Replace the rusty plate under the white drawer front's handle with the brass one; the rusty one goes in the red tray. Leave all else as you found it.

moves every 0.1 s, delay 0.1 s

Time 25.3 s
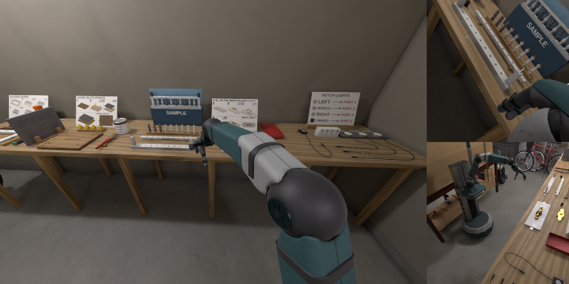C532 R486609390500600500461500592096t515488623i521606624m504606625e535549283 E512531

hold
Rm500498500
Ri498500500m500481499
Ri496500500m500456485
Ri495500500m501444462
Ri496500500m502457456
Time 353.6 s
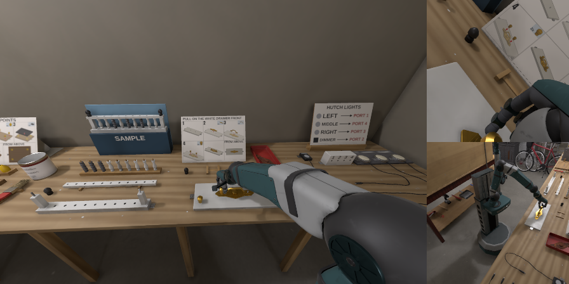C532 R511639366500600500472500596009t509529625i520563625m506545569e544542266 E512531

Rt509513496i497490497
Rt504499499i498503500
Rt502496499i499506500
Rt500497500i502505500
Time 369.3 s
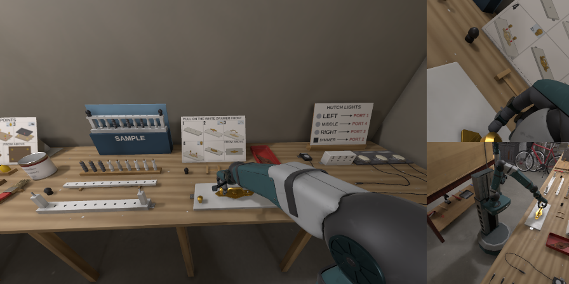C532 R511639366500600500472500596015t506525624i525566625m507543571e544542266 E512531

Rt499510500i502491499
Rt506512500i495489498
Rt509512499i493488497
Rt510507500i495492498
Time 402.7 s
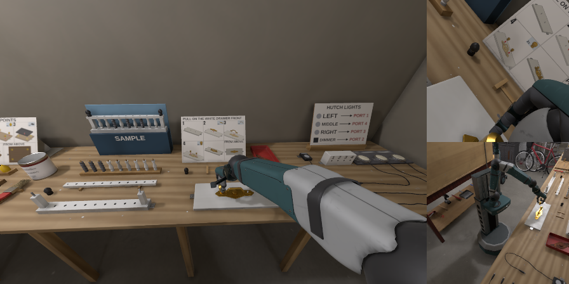C532 R515628361500600500475500597012t515528624i515563626m507545563e547540256 E512531

R557500512500513499500
R556502512500513499500
R545507510500510500500
R532513506500507500500
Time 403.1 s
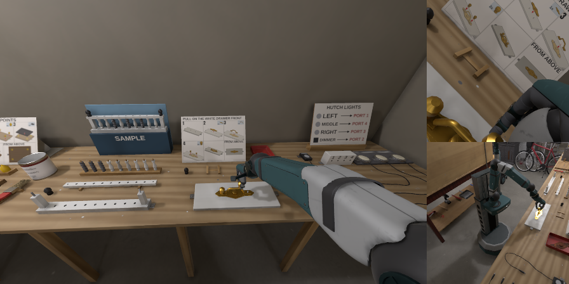C532 R537628366500600500493500600012t515528624i515563626m507545562e549540258 E512531

R519519503
R509520501500501499500
R503512500
R501504500
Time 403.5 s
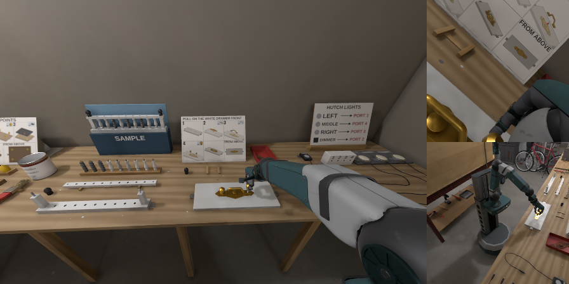C532 R543636367500600499498501600012t515528624i515563626m507545562e549541262 E512531

hold
hold
hold
R500502501
R499504502
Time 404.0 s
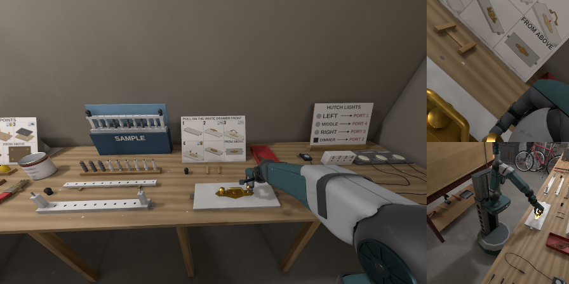C532 R543637368500600500498500600012t515528624i515563626m507545562e549541262 E512531

R499505501
R499505500
R500503500501500500500
R500501500
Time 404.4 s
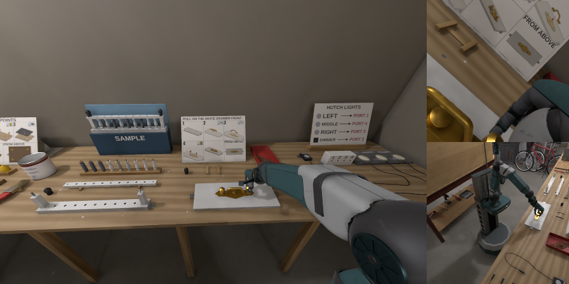C532 R543638368500600500498500600012t515527624i515563626m507545562e549541263 E512531

R500500500500500500500
hold
Rt501511497i502489497
Rt500502499i500498499m500500502
Rt500495500i500505500
Rt497496500i503504500m500500503
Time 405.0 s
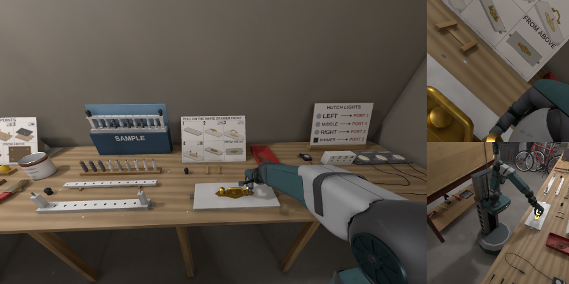C532 R543638368500600500498500600013t515526624i515563626m507545563e549541263 E512531

Rt491499500i508502500m500500503
Rt486504500i513497500
Rt486507500i514493500
Rt492508500i508492500m500500501
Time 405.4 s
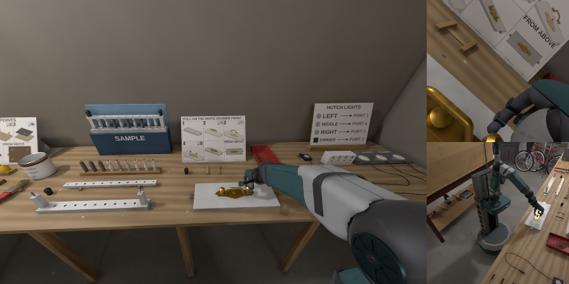C532 R543638368500600500498500600015t505526624i525565626m507545566e549541263 E512531

Rt500510500i500490499m500500501
Rt507512499i494488497
Rt510512499i493488497m500500501
Rt511508500i495493498
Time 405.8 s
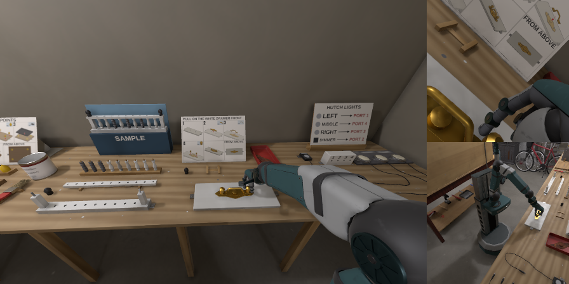C532 R543639368500600500498500600003t501533624i528556625m507545567e549541263 E512531

Rt511507499i495493497
Rt512507499i495493497m500500501
Rt511508498i494493497
Rt512509497i494493496
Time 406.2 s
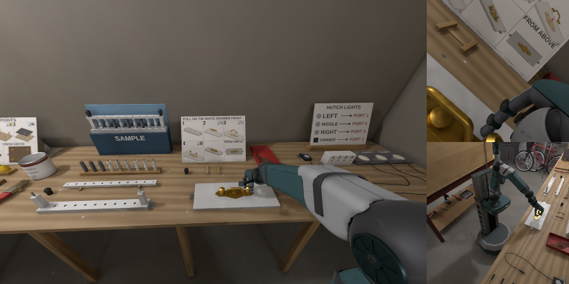C532 R543638368500600500498500600006t503530625i526558626m507545568e549541263 E512531

Rt513510497i494492496
Rt512511497i494491496
Rt511512497
hold
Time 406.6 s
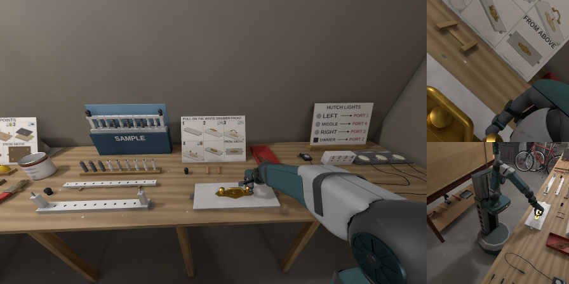C532 R543639368500600500498500600011t511527625i518562626m507545569e549541263 E512531

Rt503499499i498502500
Rt502496499i499505500
Rt500496499i501505500
Rt494498500i506502500
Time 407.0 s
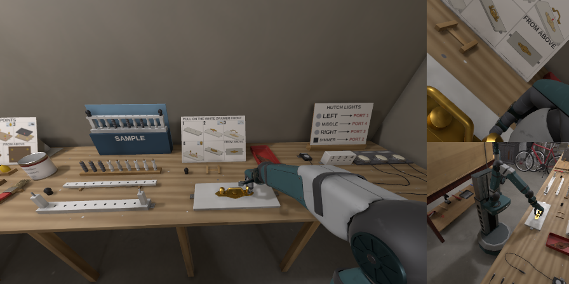C532 R543639368500600500498500600016t515525624i515565626m507545569e549541263 E512531

Rt488502500i512498500
Rt485507500i514494500
Rt489508500i510492500
Rt497509500i503492499
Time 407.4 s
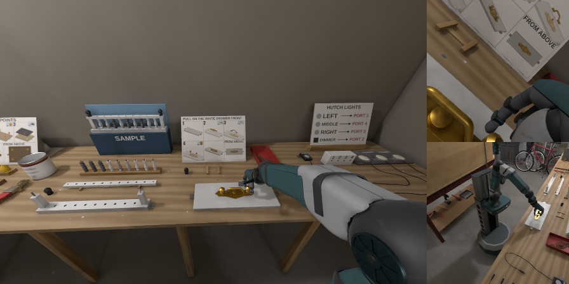C532 R543638368500600500498500600013t502527624i528563626m507545569e549541263 E512531

Rt505511500i496489498
Rt509512499i493488497
Rt511508500i495492498
Ri495493497
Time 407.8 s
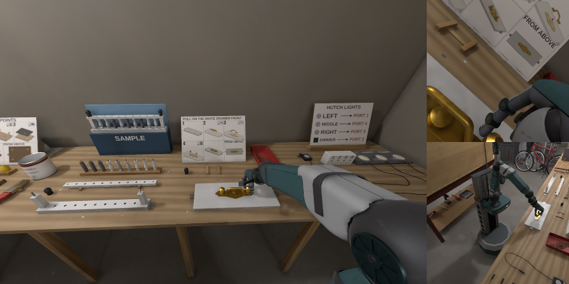C532 R543638368500600500498500600003t501533625i528556626m507545569e549541263 E512531

Rt511507499
Rt512508498i495493497
Rt512509497i494493496
Rt513509497i494492496
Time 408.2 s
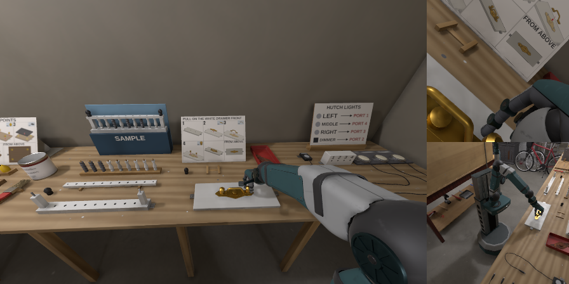C532 R543638368500600500498500600007t504530625i525558626m507545569e549541263 E512531

Ri494492496
Rt511512497i495490497
Rt510513497
Rt505500500i497502500
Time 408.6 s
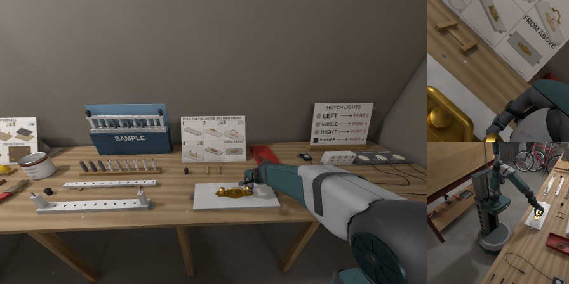C532 R543639368500600500498500600012t512527625i517562626m507545569e549541263 E512531

Rt503497500i499504500
Rt501496500i499505500
Rt496497500i503503500
Rt490500500i509500500
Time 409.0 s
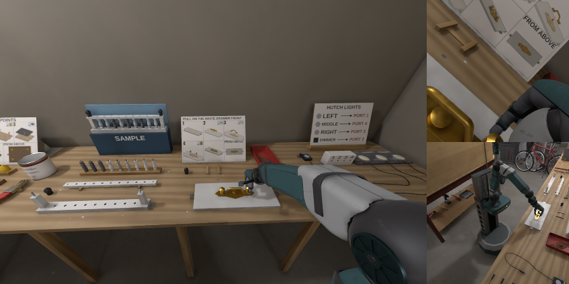C532 R543638368500600500498500600017t515524625i515566626m507545569e549541263 E512531

Rt486505500i514495500
Rt486508500i513493500
Rt494509499i507492499
Rt502511499i498490498
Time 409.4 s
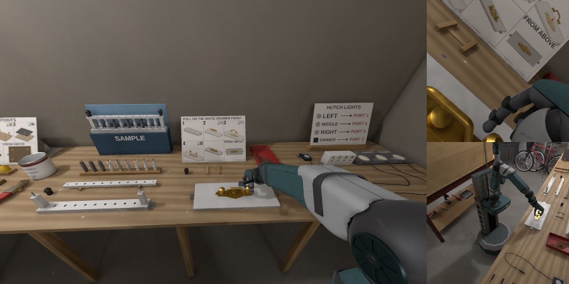C532 R543638368500600500498500600011t499528625i530562626m507545569e549541263 E512531

Rt509512498i494488497
Rt511508500i493490498
Ri495493498
Rt511507499i495493497
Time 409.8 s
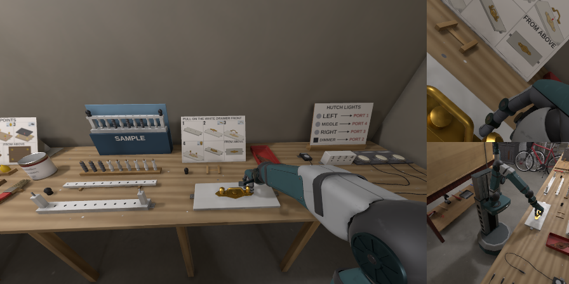C532 R543638368500600500498500600004t502532625i527557626m507545569e549541263 E512531

Rt511508498i495493496
Rt512509497i495493496
Rt512509497i494492496
Rt512510497i494492497
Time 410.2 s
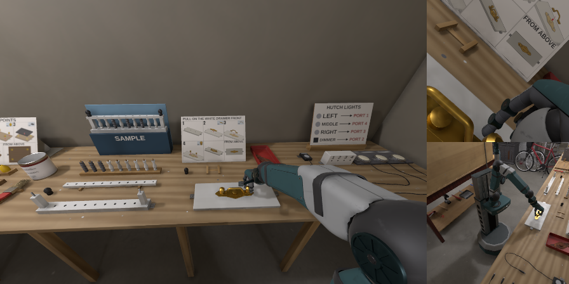C532 R543639368500600500498500600008t505529624i524559626m507545569e549541263 E512531

Rt512511497i495491497
Ri496490497
Rt505501500i496501500
Rt503498500i498503500
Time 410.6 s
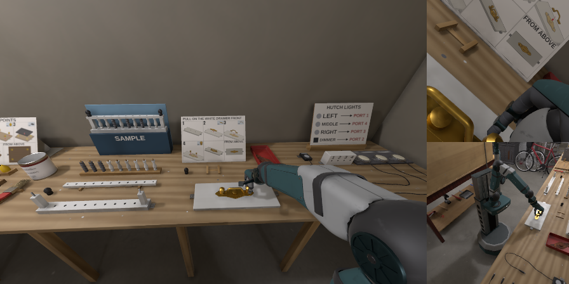C532 R543639368500600500498500600012t513527625i516562626m507545569e549541263 E512531

Rt502496500i500505500
Rt499497500i502504500
Rt493499500i507501500
Rt487503500i512497500
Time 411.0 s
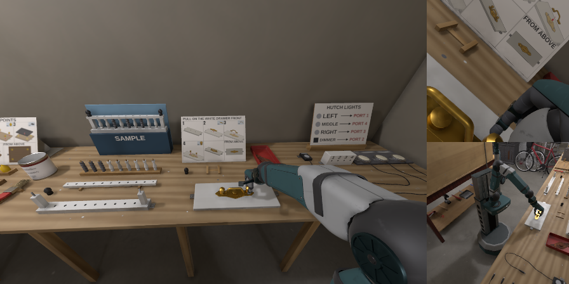C532 R543638368500600500498500600018t514523625i516567626m507545569e549541263 E512531

Rt486507500i514493500
Rt490508499i509492499
Rt499510499i502491499
Rt506512499i495489498
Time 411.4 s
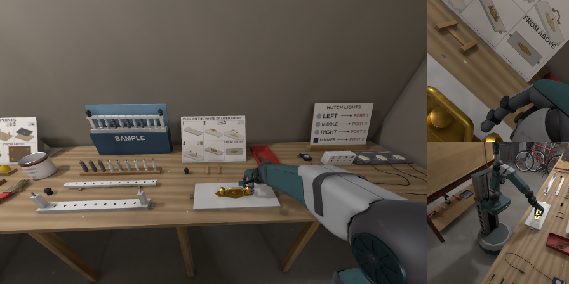C532 R543638368500600500498500600008t499530625i531560626m507545569e549541263 E512531

Rt509512499i493488497
Rt511508500i495492498
Ri495493497
Rt511507499
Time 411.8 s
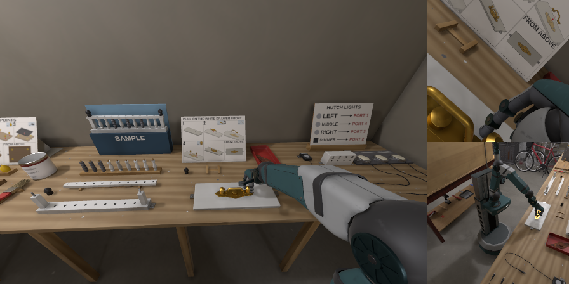C532 R543638368500600500498500600004t502532625i528556626m507545569e549541263 E512531

Rt511508498i494493496
Rt512509497i494493496
Rt512510497i493492496
Rt512511497i494491497
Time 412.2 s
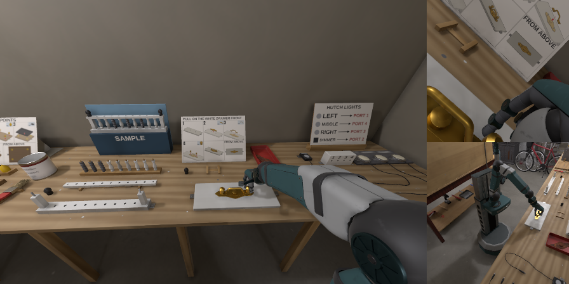C532 R543639368500600500498500600009t506529625i523560626m507545569e549541263 E512531

Rt511512497i495490497
hold
Rt504499499i498502499
Rt502496499i500504499
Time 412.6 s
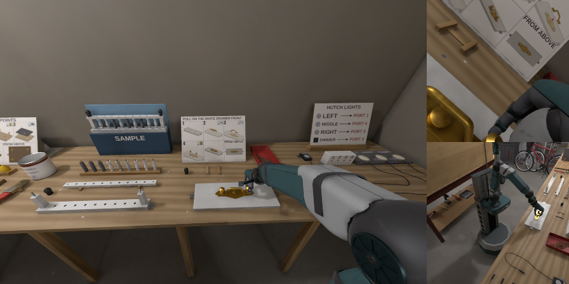C532 R543639368500600500498500600012t514527625i515563626m507545569e549541263 E512531

Rt500496500i500505500
Rt496498500i505503500
Rt489501500i510499500
Rt485506500i514494500
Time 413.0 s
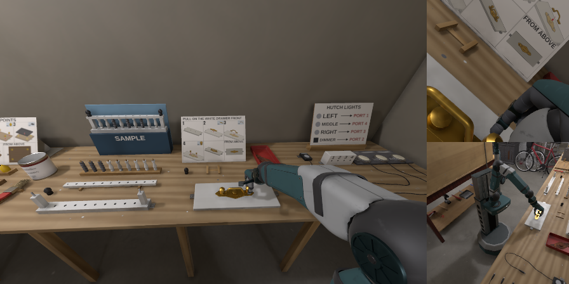C532 R543638368500600500498500600018t513523625i518567626m507545569e549541263 E512531

Rt487508500i512493500
Rt495509500i505492500
Rt504511499i497490498
Rt509512499i493487497
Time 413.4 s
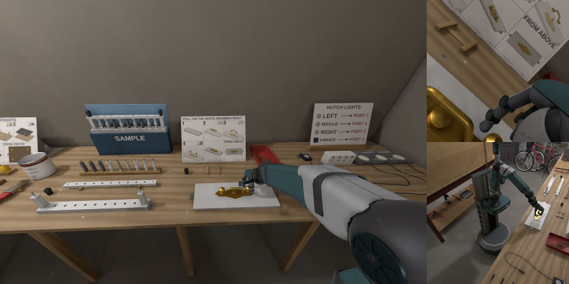C532 R543638368500600500498500600006t499531625i531559626m507545569e549541263 E512531

Rt511508499i494491497
hold
Rt511507499i495493497
Rt511508498i494493497
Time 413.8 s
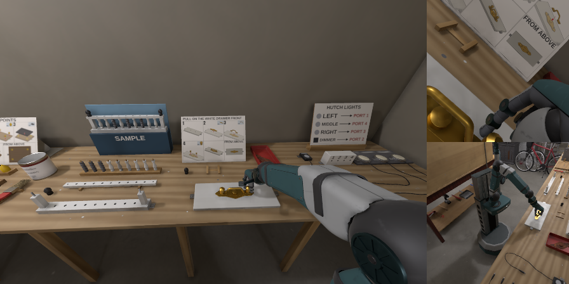C532 R543639368500600500498500600004t502531624i527556626m507545569e549541263 E512531

Rt512509498i494493497
Rt512509497i494493496
Rt513511497i495492496
Ri495491497
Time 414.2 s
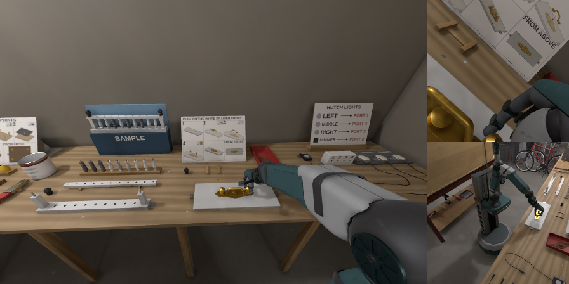C532 R543639368500600500498500600010t507528624i521560626m507545569e549541263 E512531

Rt510512497
Rt505500500i497501500
Rt503497500i498503500
Rt502496500i499505500
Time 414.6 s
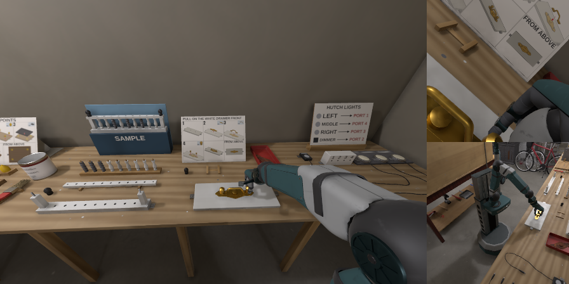C532 R543639368500600500498500600013t513526625i516563626m507545569e549541263 E512531

Rt498497500i502504500
Rt492500500i509501500
Rt486504500i513496500
Rt486507500i514493500
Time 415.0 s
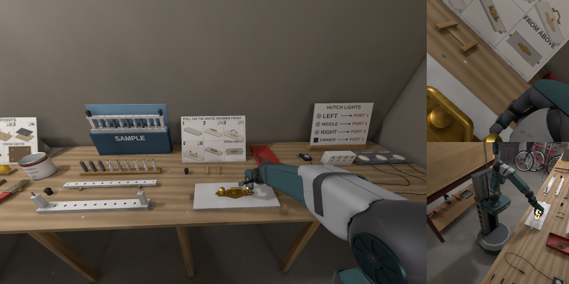C532 R543638368500600500498500600018t510523625i521567626m507545569e549541263 E512531

Rt492508499i508492499
Rt501510499i500491498
Rt508512499i494488497
Rt510512499i493488497
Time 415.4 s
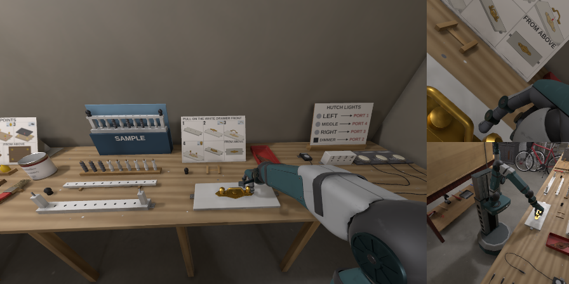C532 R543639368500600500498500600004t500532624i530557625m507545569e549541263 E512531

Rt510508499i495493498
Rt510508499
Rt511507499i495494497
R500500500t512508498i494493497
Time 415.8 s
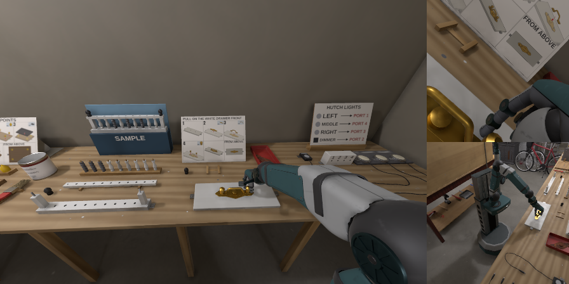C532 R543638368500600500498500600005t502531625i527557626m507545569e549541263 E512531

Rt512509498i493493497
Rt513510497
Rt512511497i495491497
Rt511512496i496490496
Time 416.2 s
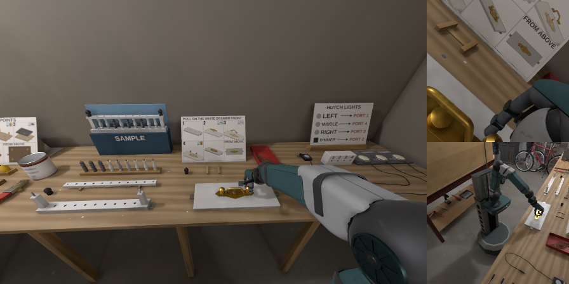C532 R543638368500600500498500600010t508528625i520561626m507545569e549541263 E512531

hold
Rt504499500i498503500
Rt502496500i499505500
Rt500496500i501505500
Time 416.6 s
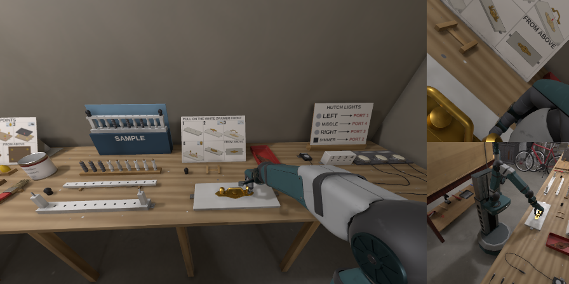C532 R543639368500600500498500600013t514526625i515564626m507545569e549541263 E512531

Rt494498500i506502500
Rt488502500i512498500
Rt485506500i514494500
Rt489508500i510492500
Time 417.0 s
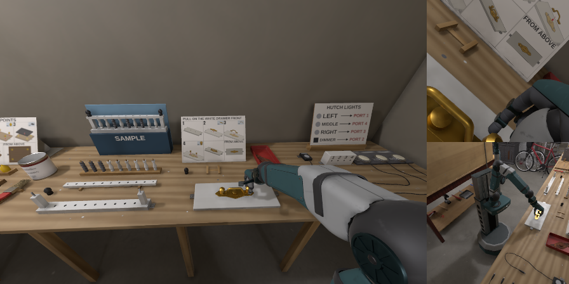C532 R543638368500600500498500600016t507524625i524566626m507545569e549541263 E512531

Rt497510499i503491499
Rt505512499i496489498
Rt509512499i493488497
Rt511508500i495492498
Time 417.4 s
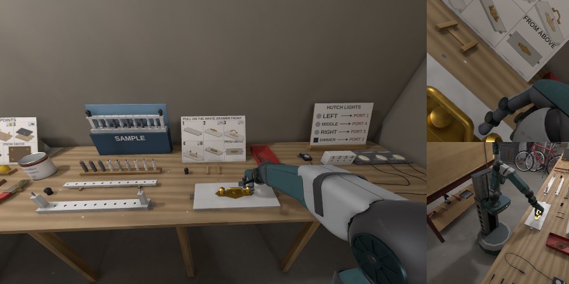C532 R543638368500600500498500600003t501533624i528556626m507545569e549541263 E512531

Ri495493497
Rt511507499
Rt511508498i494493496
Rt512508497i494493496
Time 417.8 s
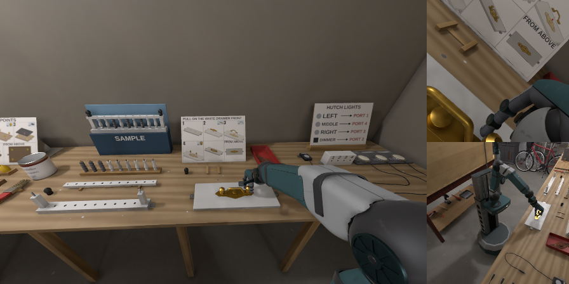C532 R543638368500600500498500600005t503531625i526557626m507545569e549541263 E512531

Rt513509497i494493496
Rt512510497i494491497
Rt511512497i495490497
Rt510512497
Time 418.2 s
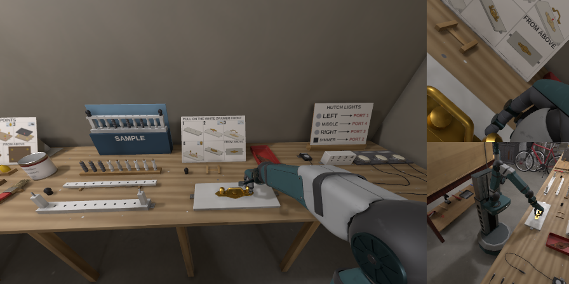C532 R543639368500600500498500600011t511527625i518562626m507545569e549541263 E512531

Rt504500500i497501500
Rt503497500i499504500
Rt501496500i500505500
Rt497497499i504503499
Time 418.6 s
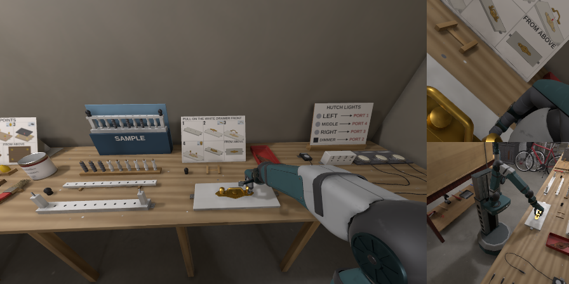C532 R543638368500600500498500600015t515525625i515565626m507545569e549541263 E512531

Rt490500500i509500500
Rt485505500i513495500
Rt486508500i513493500
Rt494509499i507492499
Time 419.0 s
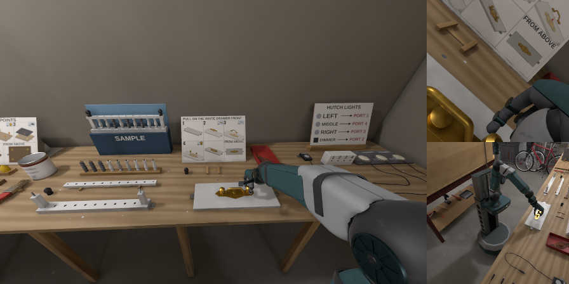C532 R543638368500600500498500600015t503525625i526565626m507545569e549541263 E512531

Rt503510499i499490498
Rt509512499i494488497
Rt511508500i493490498
Ri495493498
